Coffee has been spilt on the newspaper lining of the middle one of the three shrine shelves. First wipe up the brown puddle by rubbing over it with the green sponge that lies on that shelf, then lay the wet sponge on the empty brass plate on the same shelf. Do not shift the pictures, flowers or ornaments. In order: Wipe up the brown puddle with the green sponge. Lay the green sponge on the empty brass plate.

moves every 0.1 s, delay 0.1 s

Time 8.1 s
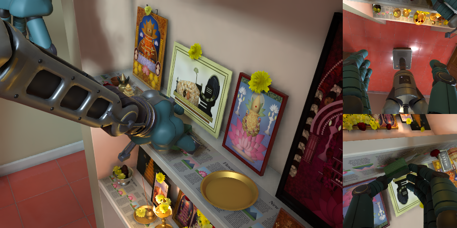C531 R506633453538558573430466563044t500462732i537537735m500534734r463534734e427515312 L415587451499600500562501421201t500620732i537383734m500383734r463383734e307486425

hold
hold
R496503501
R495507502
R495509502
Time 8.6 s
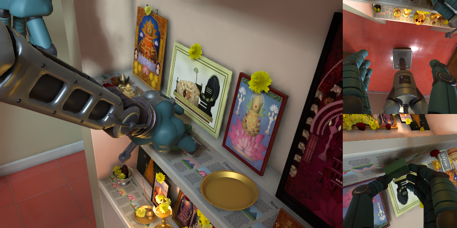C531 R506633453537557573430465563044t500462732i537537735m500534734r463534734e428517311 L415587451499600500562501421201t500620732i537383734m500383734r463383734e307486425

R496506501500501500500
R490503497
R481500495
R472499500e491490509
R468499508e489490518
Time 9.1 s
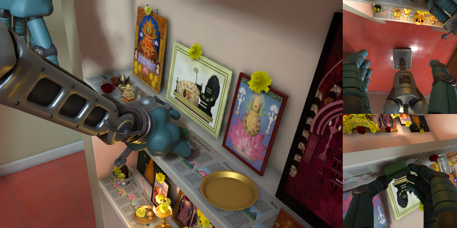C531 R502637453537557573431465563045t500462732i537537735m500534734r463534734e427516313 L416587452499600500562501421201t500620732i537383734m500383734r463383734e307486425

R471499517e489492525
R477499522e490495528
R489499522e495501525
R501499517e501506519
R515498508e509512508
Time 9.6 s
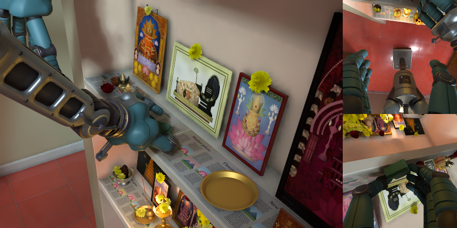C531 R491637461538557573431465563045t500461732i537537735m500535734r463535734e421511322 L415587452499600500562501421201t500620732i537383734m500383734r463383734e307487425

R525498499e516516497
R530499489e520519486
R528498482e520518479
R520499477e516514477
R509498478501500499500e511509479
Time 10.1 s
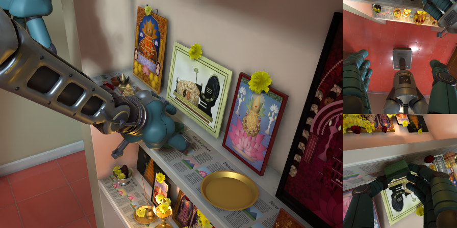C531 R502637460537558572431465563045t500462732i537538735m500535734r463535734e426516319 L415587452499600500562501421201t500620732i537383734m500383734r463383734e307486425

R495499483
R483499490
R472499500
R468498509
R469499518
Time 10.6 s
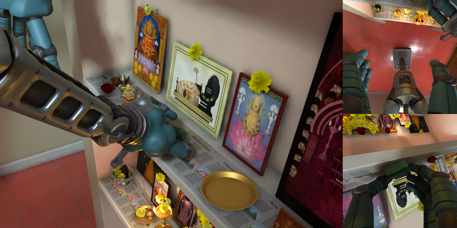C531 R500637453538557573431465563045t500461732i537538735m500534734r463534734e426515313 L415587451499600500562501421201t500620732i537383734m500383734r463383734e307486425

R476498522
R489499521
R502498517
R515499508
R524498500
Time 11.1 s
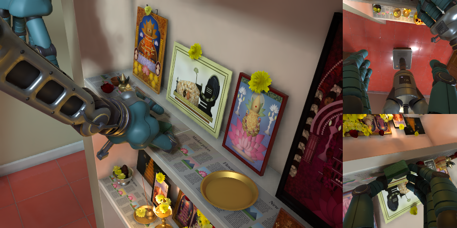C531 R492637462538557573431466563045t500461732i537537735m500535734r463535734e422512323 L415587452499600500562501421201t500620732i537383734m500383734r463383734e307486425

R529498489
R528498482
R520499477
R511499478
R503499486
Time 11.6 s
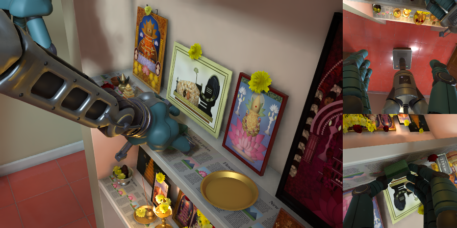C531 R504637458537558572431466563045t500462732i537538735m500535734r463535734e428517317 L415587452499600500562501421201t500620732i537383734m500383734r463383734e307486425

hold
hold
L498499501
hold
R499495497500501500500
